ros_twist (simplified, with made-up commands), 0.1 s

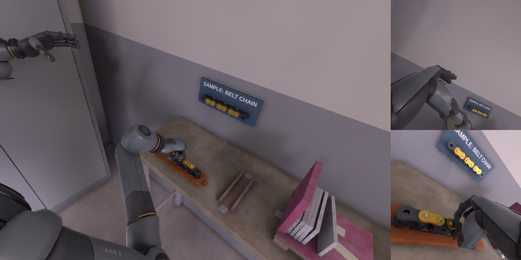R 537 -343 39, 17 -19 -97, 62 -74 25, 0, tips 15 41 102, 24 51 106, 6 44 65, -13 42 58. L 624 128 367, -3 -98 -19, -91 10 -39, 96, tips 17 13 122, 29 -106 123, 6 -107 125, -18 -107 121. Base. Camera 33 -461 568, 80 10 -60, 20 -97 10

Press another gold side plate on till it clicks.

right_twist: {linear: {x: 0.000, y: 0.000, z: 0.000}, angular: {x: 0.00, y: 0.00, z: 0.00}}
right_gripper: {position: 0.001}
right_thumb: {thumb_x: 0.010, thumb_y: 0.012, thumb_z: 0.002}
right_index: {index_x: 0.000, index_y: 0.000, index_z: 0.000}
right_middle: {middle_x: 0.000, middle_y: 0.000, middle_z: 0.000}
right_ring: {ring_x: 0.000, ring_y: 0.000, ring_z: 0.000}
left_twist: {linear: {x: 0.000, y: 0.000, z: 0.000}, angular: {x: 0.00, y: 0.00, z: 0.00}}
left_gripper: {position: 0.096}
left_thumb: {thumb_x: 0.000, thumb_y: 0.000, thumb_z: 0.000}
left_index: {index_x: 0.000, index_y: 0.000, index_z: 0.000}
left_middle: {middle_x: 0.000, middle_y: 0.000, middle_z: 0.000}
left_ring: {ring_x: 0.000, ring_y: 0.000, ring_z: 0.000}
cmd_vel: {linear: {x: 0.000, y: 0.000}, angular: {z: 0.00}}
